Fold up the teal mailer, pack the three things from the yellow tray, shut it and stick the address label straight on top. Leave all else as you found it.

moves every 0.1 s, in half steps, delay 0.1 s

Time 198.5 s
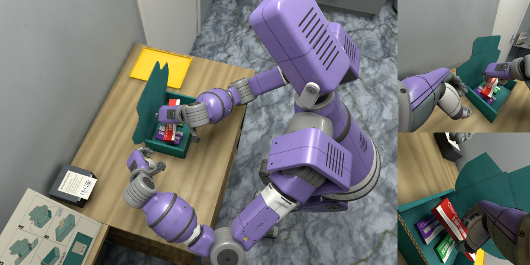C562 R470760409503587550400499506037t516520624i524573625m506572625r490543556e538751433 L459743361539582543575500433034t515478625i524429626m506429625r490460566e515735288

R499506502
R500528509500498500500t500509499
R501552513500496500500
R501554512500496500500
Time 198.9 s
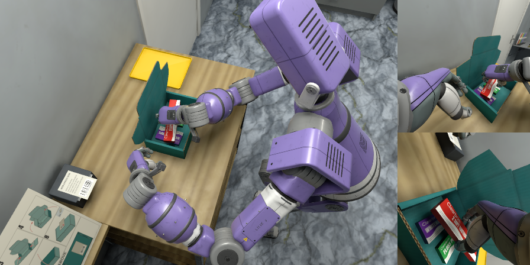C562 R470767411502587550400500504038t516520625i524573626m506572625r490543556e541753434 L459743361539582543575500433034t515478625i524429626m506429625r490460566e515735288

R500542504
R500530500
R500524500
R500514500
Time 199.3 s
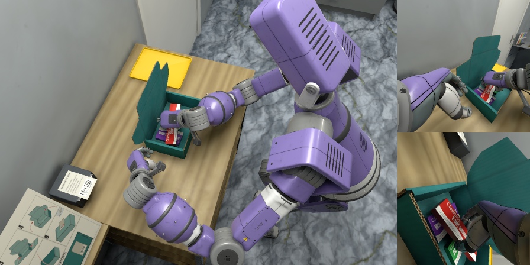C562 R470772411502587550400500504038t516520625i524573626m506572625r490543556e544756435 L459743360539582543575500433034t515478625i524429626m506429625r490460566e515735288

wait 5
R500498500
hold
hold
hold
Rt500504499i500498499m500498499
Rt499500500i500499500m500499500
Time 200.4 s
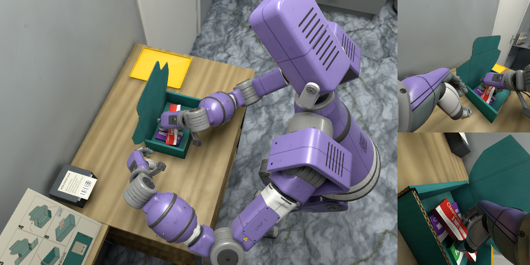C562 R470773411502587550400500504038t516520625i524573626m506572625r490543556e544756435 L459743361539582543575500433034t515478625i524429626m506429625r490460566e515735288

R498498499t500499500i500501500m500501500
Rt500499500i500502500m500502500
Rt500498500i500503500m500503500
Rt500497500i500503500m500503500
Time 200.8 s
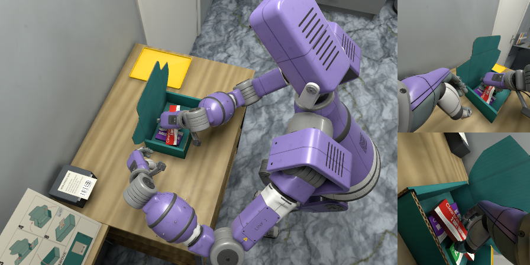C562 R470772411502587550400500504043t515517625i524575626m506575625r490543556e544756435 L459743361539582543575500433034t515478625i524429626m506429625r490460566e515735288

Rt500496500i500505500m500504500r500499504
Rr500498506
Rt500499500i500502500m500502500r500498507
Rr500499505
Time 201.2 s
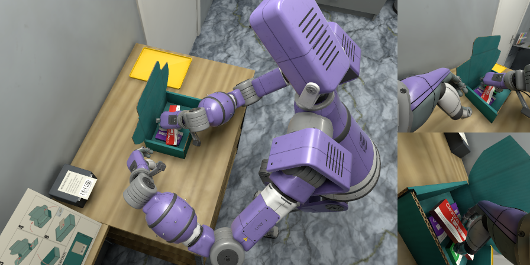C562 R470772411502587550400500504050t515514625i524579626m506578625r490541562e544756435 L459743361539582543575500433034t515478625i524429626m506429625r490460566e515735288

Rr500500504
hold
R502492501
R502482501
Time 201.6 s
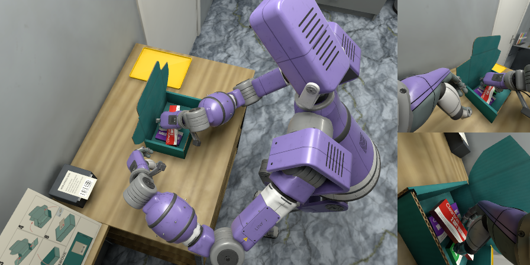C562 R470772411502587550400500504050t515514625i524579626m506579625r490541565e544756435 L459743361539582543575500433034t515478625i524429626m506429625r490460566e515735288

R500480500
hold
R500496500
hold
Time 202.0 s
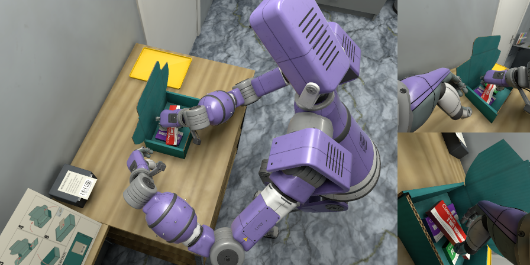C562 R470769411502587550400500504050t515514625i524579626m506579625r490541565e543755435 L459743360539582543575500433034t515478625i524429626m506429625r490460566e515735288

hold
R498494499 L500492500
R497476501e510488483 L500476500501500503500e501482503
R497454501501500503500e521474468 L500456500e504462506
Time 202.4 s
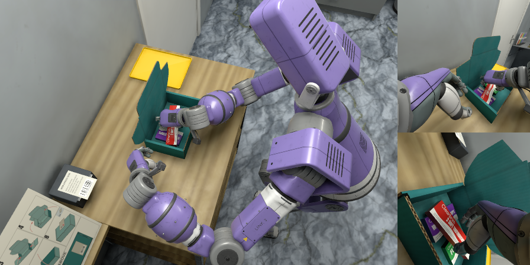C562 R470767411502587550400500504050t515514625i524579626m506579625r490541565e543754434 L459741361538582543575500433034t515478625i524429626m506429625r490460566e515734288

R498440499e525460463 L500440500501500503500e505448509
R500440500e523456464 L500440500499500502500e502448510
R500448500e523454469 L500448500e506450511
R500460500e526454470 L500460500e508452512
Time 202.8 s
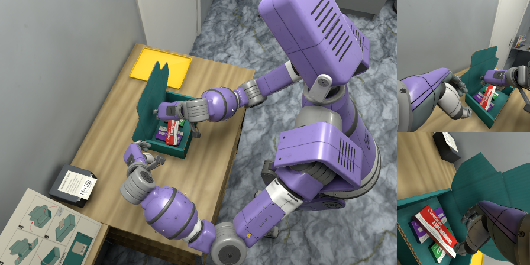C562 R470754411501587550400499504050t515514625i524579626m506579625r490541565e547745426 L459727361537582543574502433034t515478625i524429626m506429625r490460566e516723290

R503472499e531456470 L500472500499500497500e511456514
R503492499499500497500e533466471 L500492500e513466515
R503508499e524486476 L502508501499500497500e509488510
L500510500499500497500
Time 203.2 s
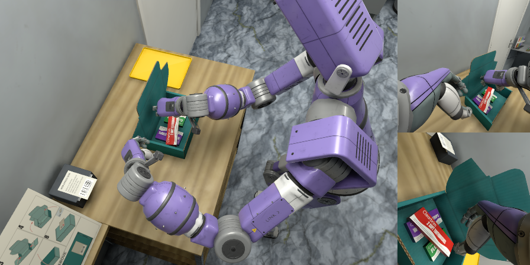C562 R470752411502587550400500504050t515514625i524579626m506579625r490541565e553738420 L459726361538582543574500433034t515478625i524429626m506429625r490460566e518716292

L500504500
hold
hold
R516484529479502504500t500505500i500495500m500495500e510508537 L481502504513484495500
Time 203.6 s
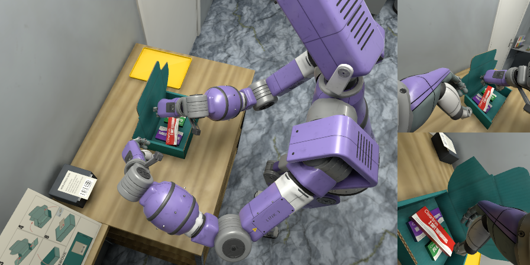C562 R470752411502587550400500504050t515514625i524579626m506579625r490541565e553739420 L459726361539582543574500433034t515478625i524429626m506429625r490460566e518717292

R531470558459506508500e522516573 L463506510527468488500
R540464577449508510500t500505500i500494500e530516594 L454510515533460484500
R539464579448510510500t500505500i500496500m500497501e535510594 L455510517533458484500
R535466579448510510500t500509498i499495499m500496499e539502594 L458512516533458484500
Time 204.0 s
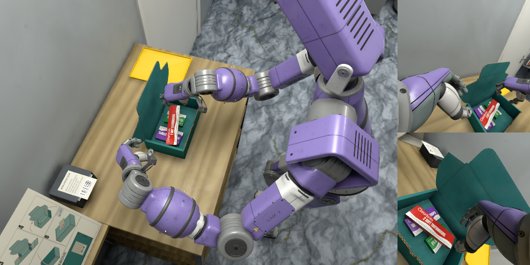C562 R477746423497598520401495509038t516520625i524573626m506573625r490541565e559742437 L450727364532567567589504455034t515478625i524429626m506429625r490460566e521723294

R531470579449508510500t499502500i500499500m500498500e545498592 L463516519531460483500
R527470582449508510500e547498582 L471522531528466486500
R524470585448508510500e545502557 L478526545522472490500
R521472586448508510500 L488526552513484495500
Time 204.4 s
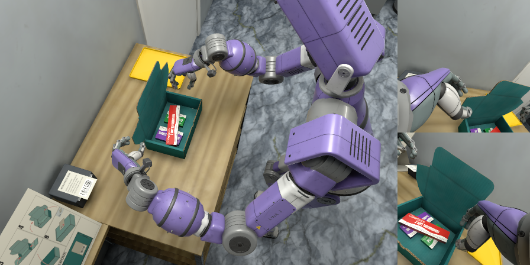C562 R483740439490598483402493518034t515522625i524572626m506571625r490541565e568742453 L443731371519549585598501478034t515478625i524429626m506429625r490460566e525730299

R518476582449508510500 L500524550
R514478581449510510500 L506526546
R509478574449510510500 L508522541
R491478566447508511500 L505514524
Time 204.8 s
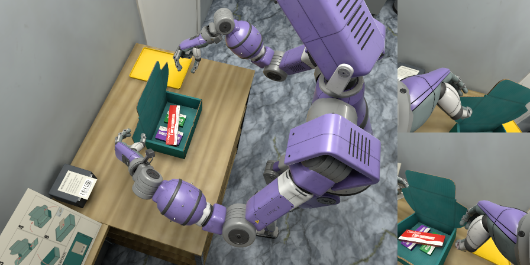C562 R485735454481585451404494526035t515522625i524572626m506571625r490541565e574743457 L444736381517547587598500480034t515478625i524429626m506429625r490460566e526733305

R470482552449508510500 L502504510
R446484537449508510500 L500500500
R435490524449508510500
R432500500459508508500
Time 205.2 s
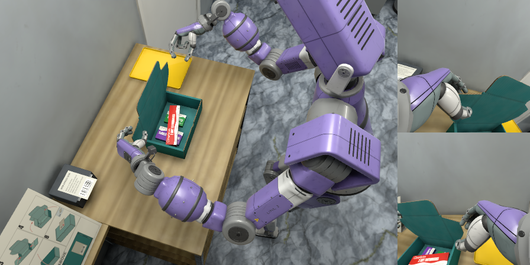C562 R474731462471556422406498533034t515522625i524572626m506571625r490541565e567740456 L444736382517547587598501480034t515478625i524429626m506429625r490460566e526734305

R439512480469506506500e478494486
R454520465483504503500e500502496
R474522460e512508499
R484522458e510510491
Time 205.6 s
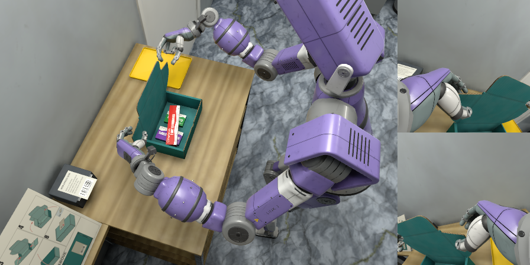C562 R465734454469547417407500536034t515522625i524572626m506571625r490541566e565739454 L444736382517547587598501480034t515478625i524429626m506429625r490460566e526734305

R486520463e508508492
R491514476e506506496
hold
R500500500
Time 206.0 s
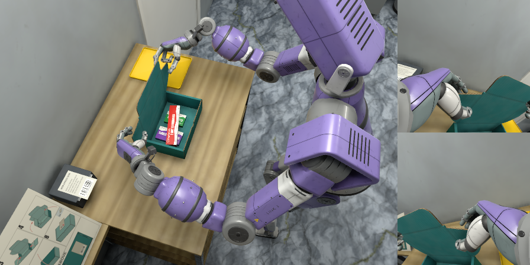C562 R464736450468547418407500536034t515522625i524572626m506571625r490541566e566740453 L444736382517547587598501480034t515478625i524429626m506429625r490460566e526734305

hold
Rt500504500i500496500m500497500 Lt500497500i500504500m500502500
Rt500506500i500494500m500495500 Lt500494500i500507500m500505500
Rt500506500i500494500m500495500
Rt500506500i500494500m500495500 Lt500495500i500507499m500505500
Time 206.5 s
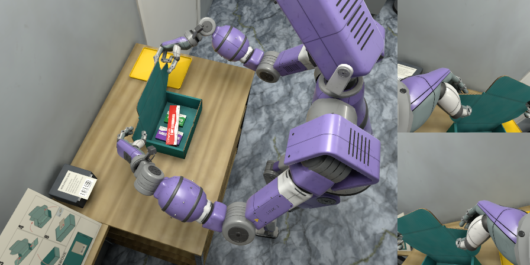C562 R464736450468547418407500536024t515527625i524566626m506567625r490541566e566740453 L444736382517547587598501480024t515473625i524435626m506433625r490460566e526734305

Rt500505500i500494500m500495500 Lt500495500i500507499m500505500
Rt500505500i500494500m500495500 Lt500496500i500506500m500505500
Rt500505500i500493500m500495500 Lt500495500i500504500m500505500
Rt500506500i500493500m500495500 Lt500495500i500505500m500505500
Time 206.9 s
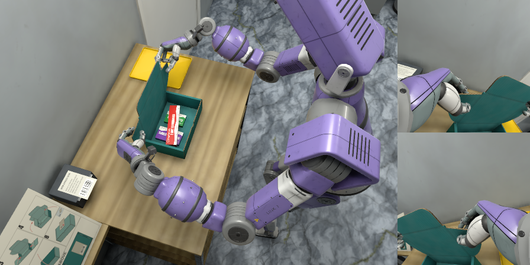C562 R464736450468547418407500536009t515534625i524558626m506560625r490541566e566740453 L444736382517547587598501480011t515467625i524442625m506440625r490460566e526734305

Rt500506500i500493500m500495500 Lt500495500i500505500m500505500
Rt500502500i500494500m500495500 Lt500495500i499500500m500505500
Rt500500499m500495500 Lt500495500i500498500m500505500
Rm500495500 Lt500495500m500505500
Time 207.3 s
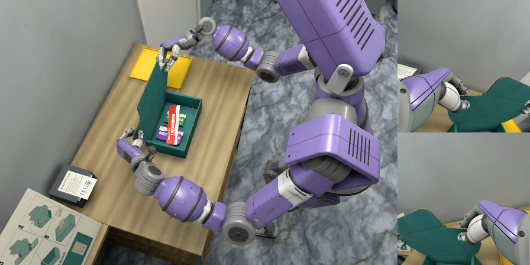C562 R464736450468547418407500536002t515536625i524552626m506554626r490541566e566740453 L444736382517547587598501480002t515462625i523444626m507444626r490460566e526734305

Rt501511497i498494498m500497498 Lt501494498i500504499m500503499
Rt503526491i496488495m500492495r500500498 Lt502480491i498512496m499509495r500500497
Rt505537482i495483492m499487491r500500497 Lt504468483i496517493m498515490
Rt505537480i494480490m499485490r500500497 Lt505466480i496516492m498518489r500500497
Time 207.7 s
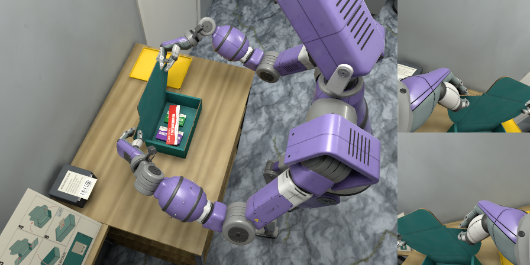C562 R464736450468547418407500536000t515540624i523552626m507553625r490541563e566740453 L444736382517547587598501480000t515458624i522447625m509446625r490460563e526734305

Rm498484490r500500497 Lt505466481i497517492r500500497
Ri494479490r500500497
Lr500500497
Rr500501497 Li502518492r500499497
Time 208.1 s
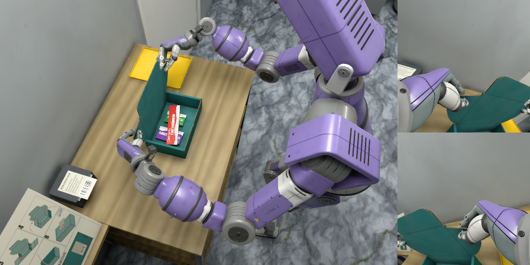C562 R464736450468547418407500536000t515540624i525551626m505553625r490541560e566740453 L444736382517547587598501480000t514458624i517447624m506446625r490460561e526734305

hold
R502500501500502500500 L499502497498496499500r500499497
R505502498500516500500r500501498e523516493 L503502499498484499500i499517492
R509502495500530500500e543526491 L510504498500470500500
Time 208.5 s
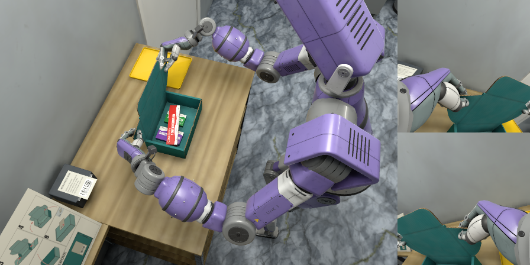C562 R464736450465547419408500540000t515540624i525551626m505553625r490542557e568742453 L444736382513547587599500485000t515458624i521447625m507446625r490458557e527735305

R512504492500538500500e549532478 L514504498500462500500t504467481m498518489r500499499
R512504492500540500500e545530472 L515504500500458500500
R510504491500542500500e544526476 L513506501501458498500
R509506491500542500500e539522480 L512506503501458498500
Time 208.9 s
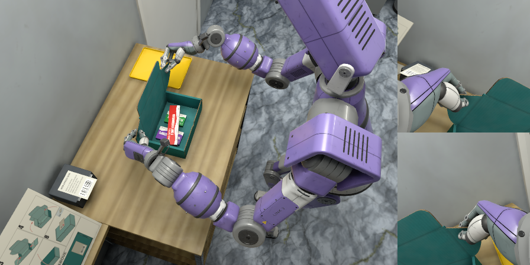C562 R466736449441547434425500566000t515541624i525551626m505554625r490543556e577747448 L446736382486547587599501516000t514458623i519447625m507445625r490458556e536741306

R510506487500540500500e533520475 L515506505500458500500
R511506485500540500500e524520467 L517506505500460500500
R510506483500540500500e518518460 L516508507501460498500t505468483m498520488r500499500
R509506480500540500500e511516455 L517508510499458497500e541526566
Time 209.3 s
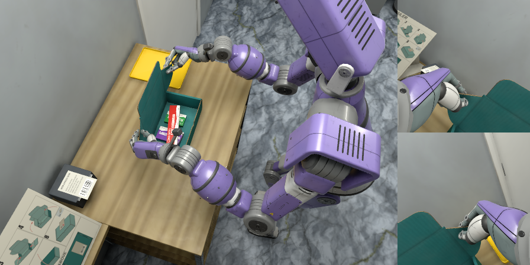C562 R468736448425547453447499585000t515541624i525551626m505554625r490543556e583751443 L449736382461546580590501543000t513457623i519447625m506444626r490457556e546750319

R507506479499540497500e504512451 L518508513499458497500e530516551
R506506476499540497500e498508451 L520508515501460498500e523510543
R504506471500540500500e492506453 L520508520501460498500e515508544
R504506467500540500500e488502458 L522508525501460498500e507504544
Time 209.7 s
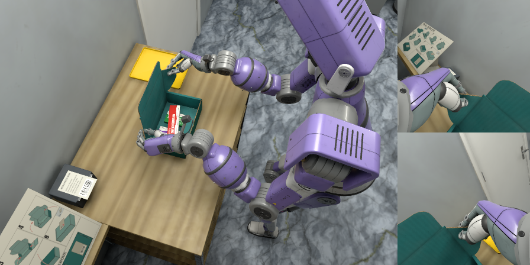C562 R470736446416547473469500595000t515541624i525552626m505554625r490543556e583753434 L451736383443546567577501564000t513457623i519446625m506444625r490457556e551753328

R503506460500540500500t505534482i493478489m499482489r500501499e480500461 L523508532501460498500t505469483i500519491e499500548
R502508457498540499500e473496466 L524510535501462498500e490496546
R506512457500534500500i492476488m499483490e479496473 L527514534503466499500e492496538
R513518460499526502500e494498484 L530518526504474502500i498517492m499518489e497498521
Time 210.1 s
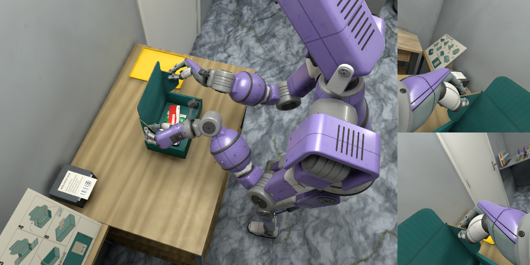C562 R471737440411546498497500600000t516541624i524554627m506553624r490543555e579753428 L456737386426546549556501583000t516458624i523446625m506447624r490457556e551752336

R524526465498514504500e515504505 L537526514503486503500e506502492
R533534469499502506500i492475488m499485491e535508524 L541532505505496504500t500467482i495515493m499516490e512504464
R539542471501496507500e548508539 L543536502506502507500t497466482i492512495m499515492e515504447
R536548474500494509500e548506541 L541542501507504510500t496467482i494514494m499515491e515504446
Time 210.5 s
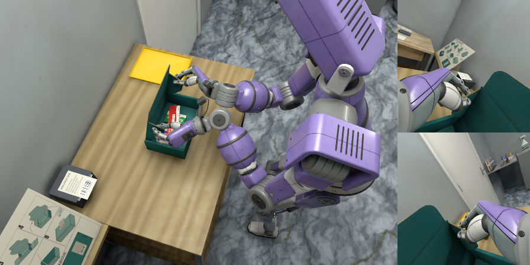C562 R480741436408539506506499600000t517541624i525555627m505553625r490544555e585754431 L465742386420539544549501587000t519458624i524444626m507446625r490457556e553753330

R529554478500496511500t501533482i491473487e544504539 L536548498508504512500i496518492m499517490e524504451
R528560482499496513500e545504527 L532552497510502513500t496469483m497519489e533506460
R524560486497500512500t503535480i492476489e542504510 L527552494509500510500
R518556493499502508500 L520548494508498508500
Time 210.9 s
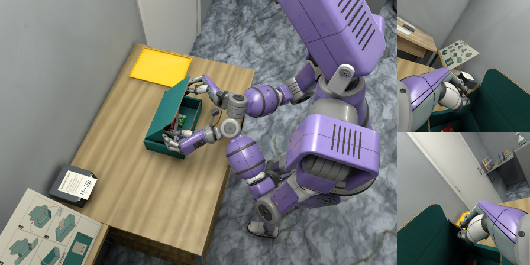C562 R485749435404529506506500600000t518541624i526554627m505553625r490544555e594755437 L470750383416529545548501588000t519458624i526445625m507447625r490457556e559754322

R511542496 L512534497t496468482i494516493m498517489
hold
R496512498499498497500
hold
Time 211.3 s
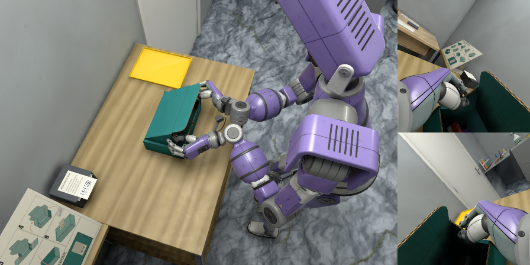C562 R487753434404526507508500600000t518541624i526554627m505553625r490544555e597755437 L472754383415527545547500588000t516458624i525446625m506446625r490457556e561754321

hold
Lt498476488i496513495m499514492
Lt499491497i499504499m500505498
L498502504t500501500i500499500m499500500
Li501499500m498499500
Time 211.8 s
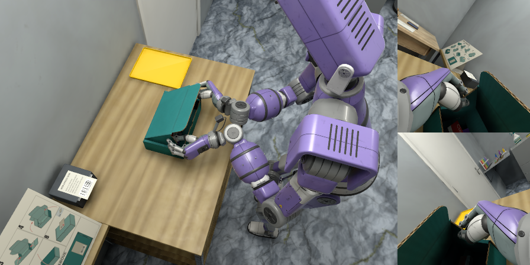C562 R487753434404526507508500600000t517541624i526554627m505553625r490544555e597755437 L472754383415527545547500588000t516460624i525445626m507446626r490457556e561754321

L498502504500500500500t500501500i500498500m499498500
Lt500502500i500498500m500498500
Lt500506500i500495500m500494500r500501501
Lt499512500i500489499m500488499r500501505
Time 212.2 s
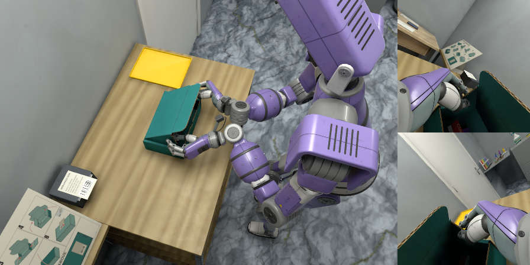C562 R487753434404526507507500600000t517541624i526554627m505553625r490544555e597755437 L472754383415527545547500588006t516463624i525441626m506441626r490457556e561754321

Lt499516500i500484498m499482498r500501505
Lt499518500i499483499m500483499r500501505
Lt500518500i499484500m500485500r500501505
Lt500518500i499484501m500486501r500501504
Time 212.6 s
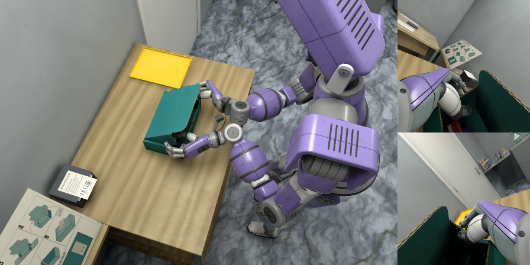C562 R487753434404526507507500600000t517541624i526553627m505553625r490544555e597755437 L472754383415527545547500588042t515480624i524423624m506423624r490458562e561754321

Lt500515500i500488501m500488501r500501503
hold
Li500498500
hold
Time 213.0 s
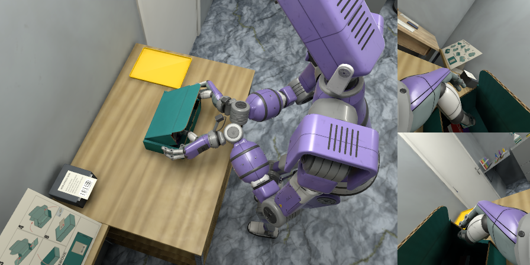C562 R487753434404526507507500600000t517541624i526553627m505553625r490544555e597755437 L472754383415527545547500588074t515498624i524409625m506409625r490460566e561754321

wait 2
L502500496498504499500
L516498483497520497500
L528496466493540495500
L526492452492550492500e494452355
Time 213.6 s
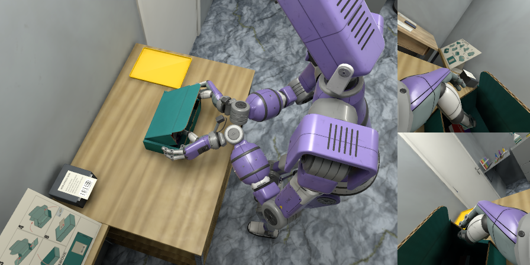C562 R487753434404526507507500600000t517541624i526553627m505553625r490544555e597755437 L474754381420529552555501584074t515498624i524409625m506409625r490460566e562752310

Rt504536480m499484490 L508488447492552492500e474428346
L487482446494552493500e456406353
L470478445492552492500e442384365
L455476458490548487500
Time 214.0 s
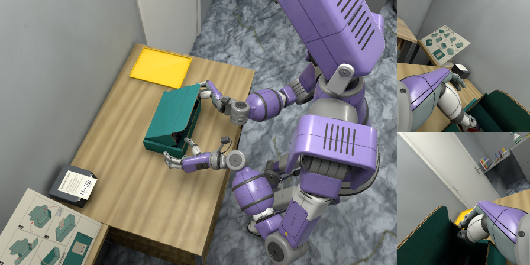C562 R487753434404526507507500600000t518541624i526553627m508553625r490544555e597755437 L476751372445535576581501558074t515498624i524409625m506409625r490460566e555735281

L442474472487546481500
L434478495485538476500
L426476509482532472500
L424478519481528470500
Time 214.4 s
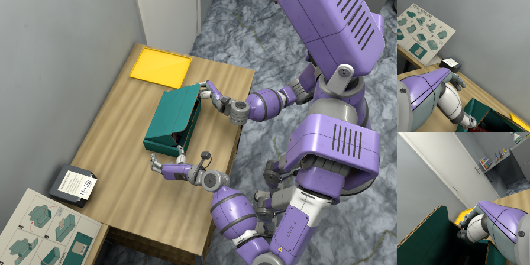C562 R487753434404526507507500600000t519541624i526553627m508553625r490544555e597755437 L464746369479550584595491529074t515498624i524409625m506409625r490460566e537713272

L423478521481528470500
L429482527481528470500
L432484540480528467500
L449490561478526466500
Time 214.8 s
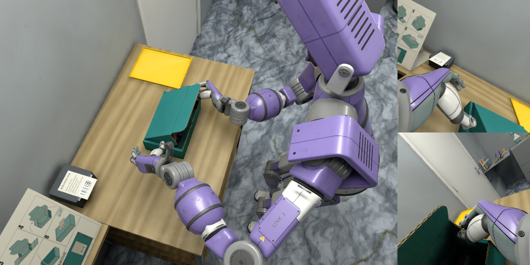C562 R487753434404526507508500600000t519541624i526553627m508553625r490544555e597755436 L451743373503561579596475515074t515498624i524409625m506409625r490460566e519704282

L474502583480518467500e424488602
L497516595479508469500e435494607
L506522601478502471500e445496614
L508526600477502472500e454496619
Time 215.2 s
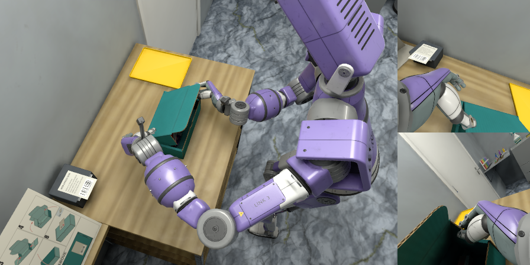C562 R487753434404526507508500600000t519541624i526553627m508553625r490544555e597755436 L447744389527568568589455510074t515498624i524409625m506409625r490460566e505702304

Rt504536479 L509528598477502472500e464492626
L513536580480502476500e478496613
L517542556488502484500e493506576
L514544524e503514532
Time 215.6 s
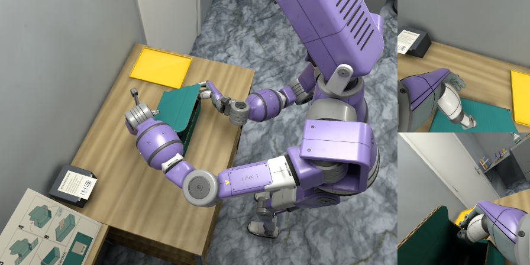C562 R487753434404526507507500600000t519541624i526553627m508553625r490544555e597755436 L451752408542571557579440516074t515498624i524409625m506409625r490460566e499701326

L514542504
L509528500500498500500
L507518499
hold
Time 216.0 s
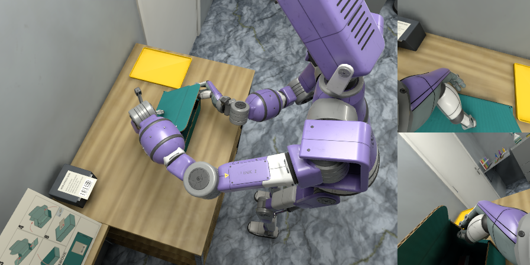C562 R487753434404526507507500600000t519541624i526553627m508553625r490544555e597755437 L453758408542571556578440517074t515498624i524409625m506409625r490460566e501704327

hold
R500500500500500500500
Ri492478490m497483489
hold
